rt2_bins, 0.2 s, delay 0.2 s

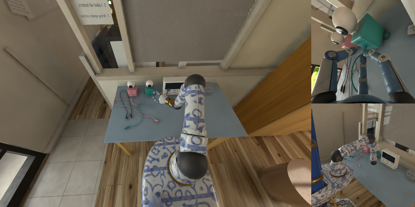R 650 98 64, 71 65 -26, -15 -22 -96, 13, tips 0 -26 146, 7 4 146, -8 4 147. Base. Camera 14 144 786, 60 -5 -80, -9 -100 0

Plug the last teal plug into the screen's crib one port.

0 108 143 131 90 113 155 234 128 128 128 128 128 128 128 128 128 128 128 128
